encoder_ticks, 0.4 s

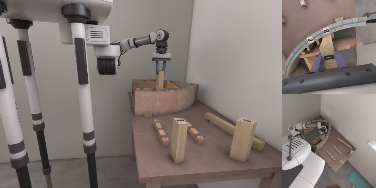R joints -74 103 68 127 66 99 47, 582 43 263, 0 0 -100, -97 26 0, 31. Torso joints 601. Base. Camera 110 -807 386, 36 89 -27, 93 -37 2
1204,3221,2818,3497,2795,3173,2584,31,601,0,0,2048

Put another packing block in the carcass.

1201,3177,2899,3539,2876,3127,2574,0,600,0,0,2048
